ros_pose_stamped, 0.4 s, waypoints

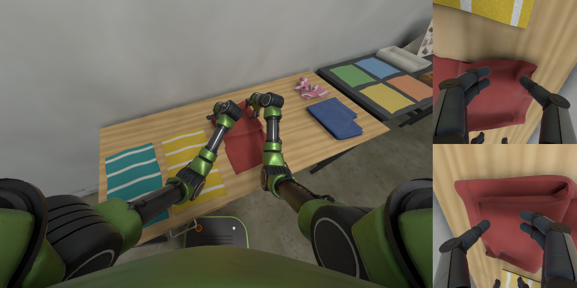R 750 -204 886, 30 12 -95, -86 -40 -32, 50, tips 0 -34 145, 12 33 146, -12 33 146. L 671 -13 884, 25 10 -96, 86 44 26, 49, tips 0 34 145, 12 -32 146, -12 -33 147. Base. Head 0 57. Camera 104 -1 1530, 54 0 -84, 0 -100 0
right_pose: {position: {x: 0.7498, y: -0.2036, z: 0.8858}, orientation: {x: -0.831, y: 0.532, z: -0.094, w: 0.132}}
right_gripper: {position: 0.0500}
right_thumb: {thumb_x: 0.0000, thumb_y: -0.0341, thumb_z: 0.1452}
right_index: {index_x: 0.0115, index_y: 0.0330, index_z: 0.1464}
right_middle: {middle_x: -0.0115, middle_y: 0.0331, middle_z: 0.1463}
left_pose: {position: {x: 0.6710, y: -0.0131, z: 0.8840}, orientation: {x: 0.517, y: 0.845, z: 0.107, w: 0.079}}
left_gripper: {position: 0.0493}
left_thumb: {thumb_x: 0.0000, thumb_y: 0.0338, thumb_z: 0.1454}
left_index: {index_x: 0.0115, index_y: -0.0325, index_z: 0.1465}
left_middle: {middle_x: -0.0115, middle_y: -0.0327, middle_z: 0.1469}
base: {forward: 0.0000, left: 0.0000, turn_left: 0.000}
head: {pan: 0.000, tilt: 1.002}

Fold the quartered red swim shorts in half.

right_pose: {position: {x: 0.5923, y: -0.2744, z: 0.8817}, orientation: {x: -0.839, y: 0.536, z: -0.050, w: 0.072}}
right_gripper: {position: 0.0503}
right_thumb: {thumb_x: 0.0000, thumb_y: -0.0343, thumb_z: 0.1452}
right_index: {index_x: 0.0115, index_y: 0.0332, index_z: 0.1464}
right_middle: {middle_x: -0.0115, middle_y: 0.0334, middle_z: 0.1464}
left_pose: {position: {x: 0.5052, y: -0.0680, z: 0.8833}, orientation: {x: 0.508, y: 0.856, z: 0.080, w: 0.057}}
left_gripper: {position: 0.0495}
left_thumb: {thumb_x: 0.0000, thumb_y: 0.0340, thumb_z: 0.1454}
left_index: {index_x: 0.0115, index_y: -0.0326, index_z: 0.1465}
left_middle: {middle_x: -0.0115, middle_y: -0.0329, middle_z: 0.1469}
base: {forward: -0.0001, left: 0.0000, turn_left: 0.000}
